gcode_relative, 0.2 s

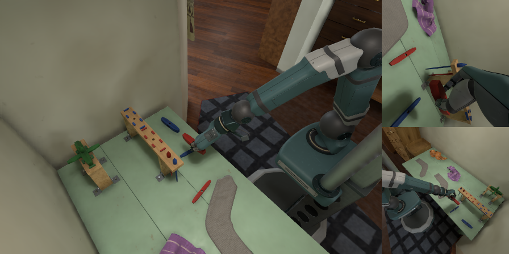R 335 459 153, 52 5 -85, -9 100 0, 9, tips 15 30 124, 16 64 125, 7 44 66. Base. Camera -32 755 854, 50 -37 -78, -59 -81 0

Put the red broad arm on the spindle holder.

G91 G1 X25.1 Y31.9 Z24.2 A0.1 B-0.1 C-0.7 S0.0
M100 (middle) 0.0 0.0 -1.3
